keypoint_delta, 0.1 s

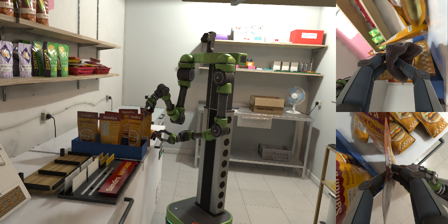R -142 375 2004, -30 91 30, 70 0 71, 0, tips 0 -7 147, 12 4 147, -12 6 148. L -40 536 2080, -95 -33 -2, -27 80 -53, 0, tips 0 11 145, 12 -8 148, -12 -6 147. Base. Camera 1477, 1 17 99, 100 -6 0

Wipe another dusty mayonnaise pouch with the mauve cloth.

R500503499502500503503500502t500525486i500483491m500481491 L500500500502497502500504497t500479489i500521489m500519491 B500500500
